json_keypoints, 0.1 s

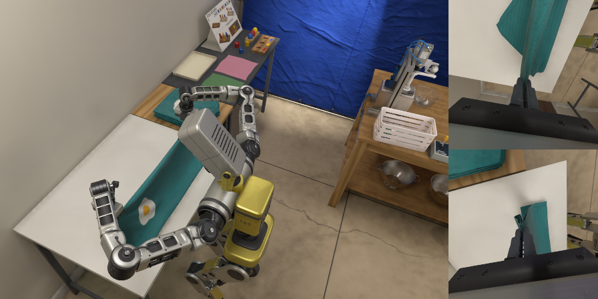R 410 -331 215, -2 0 -100, -100 1 2, 4. L 414 281 216, -2 0 -100, -100 1 2, 4. Base. Camera -224 756 1385, 25 -64 -73, -91 -41 4
{"right": {"points": [412.8, -330.7, 334.8, 422.5, -331.2, 214.6, 398.4, -331.1, 215.1]}, "left": {"points": [417.1, 280.9, 335.5, 402.4, 280.9, 215.8, 426.5, 280.7, 215.3]}, "base": [0.0, 0.0, 0.000]}

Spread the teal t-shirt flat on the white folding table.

{"right": {"points": [390.5, -332.1, 350.5, 402.2, -332.0, 230.4, 376.9, -331.9, 230.6]}, "left": {"points": [394.3, 281.0, 350.9, 383.3, 281.1, 231.0, 403.3, 281.0, 230.8]}, "base": [-0.2, 0.0, 0.000]}
